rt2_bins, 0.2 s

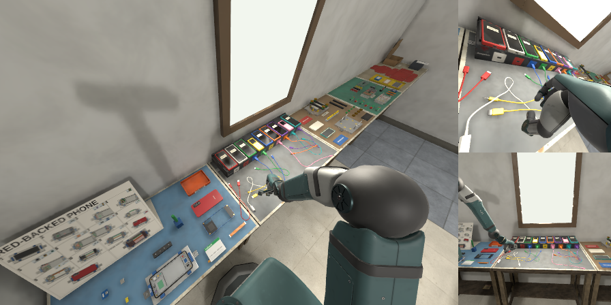R 373 404 91, -6 8 -100, 74 68 1, 14, tips 18 26 106, 17 68 108, 6 43 74. Base. Head 52 50. Camera -12 234 825, 40 51 -77, 79 -62 0

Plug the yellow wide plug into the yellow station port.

0 117 133 124 119 119 152 217 128 128 128 128 128 128 128 128 128 128 128 128 128 128
